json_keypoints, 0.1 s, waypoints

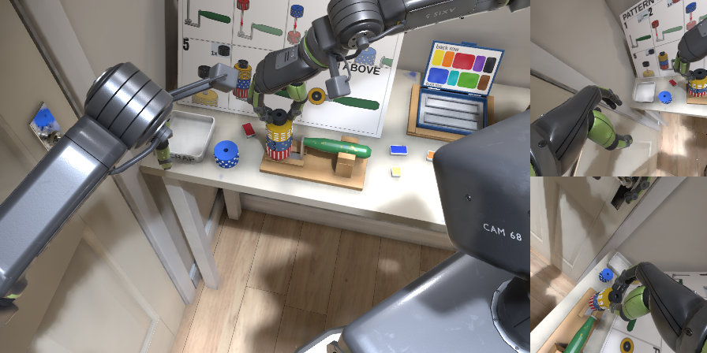R 479 -41 932, 1 -1 -100, 60 80 -1, 22, tips 14 27 124, 24 63 125, 6 65 125, -10 43 56, -22 42 51. L 466 170 1028, 1 0 -100, -99 12 -1, 62, tips 15 -8 125, 24 -85 125, 6 -85 125, -10 -40 66, -21 -39 60. Base. Camera 39 235 1567, 46 -25 -85, -52 -85 -3
{"right": {"points": [478.5, -39.3, 1052.1, 466.6, -57.6, 932.2, 492.0, -23.9, 932.0], "thumb": [13.9, 27.0, 124.5], "index": [23.9, 63.3, 125.3], "middle": [6.2, 65.1, 124.9], "ring": [-10.5, 42.7, 56.0], "little": [-22.2, 42.0, 50.6]}, "left": {"points": [465.2, 170.3, 1148.3, 425.6, 175.2, 1028.0, 506.8, 165.0, 1028.7], "thumb": [14.7, -8.5, 124.6], "index": [23.6, -85.2, 125.5], "middle": [6.5, -85.3, 125.1], "ring": [-9.8, -40.3, 65.9], "little": [-21.3, -39.0, 59.7]}, "base": [0.0, 0.0, 0.000]}

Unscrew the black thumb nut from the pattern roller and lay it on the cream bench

{"right": {"points": [478.8, -38.4, 1052.2, 459.5, -55.3, 932.2, 499.9, -24.8, 932.1], "thumb": [14.4, 22.2, 124.4], "index": [23.9, 70.5, 125.2], "middle": [6.2, 71.7, 125.0], "ring": [-10.6, 42.3, 57.0], "little": [-21.2, 40.4, 51.7]}, "left": {"points": [465.2, 170.7, 1148.6, 425.6, 175.4, 1028.2, 506.8, 165.2, 1029.0], "thumb": [14.9, -8.4, 124.4], "index": [23.6, -84.7, 125.5], "middle": [6.8, -84.8, 125.3], "ring": [-9.9, -39.6, 64.8], "little": [-20.9, -39.1, 58.7]}, "base": [0.2, 0.0, 0.000]}
